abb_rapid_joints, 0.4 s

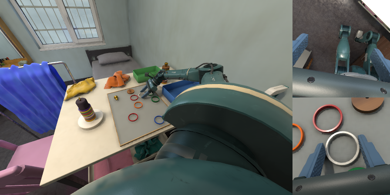R joints 57 79 -80 69 -38 53 -87, 481 -489 24, 46 54 -71, 77 -64 0, 58. L joints -18 136 45 112 136 -89 47, 351 225 343, 0 0 -100, 0 -100 0, 110. Torso joints 353. Base. Head -50 41. Camera 84 -64 489, 49 -58 -65, -76 -65 0
T_ROB_R: MoveAbsJ [57.1,78.8,-79.9,69.1,-38.0,53.5,-87.0], vmax, fine, tool0;
T_ROB_R: g_MoveTo 57.6;
T_ROB_L: MoveAbsJ [-18.3,135.7,45.3,111.9,136.4,-88.8,47.1], vmax, fine, tool0;
T_ROB_L: g_MoveTo 110.0;
Set_torso [352.7];
Set_base [0.0,0.0,0.0];
Set_head [-49.7,40.7];

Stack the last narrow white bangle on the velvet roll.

T_ROB_R: MoveAbsJ [58.9,80.2,-79.4,71.5,-40.0,53.9,-83.9], vmax, fine, tool0;
T_ROB_R: g_MoveTo 50.8;
T_ROB_L: MoveAbsJ [-18.2,135.5,45.3,112.0,136.3,-88.8,47.1], vmax, fine, tool0;
Set_base [0.0,0.2,0.0];
Set_head [-49.6,40.7];
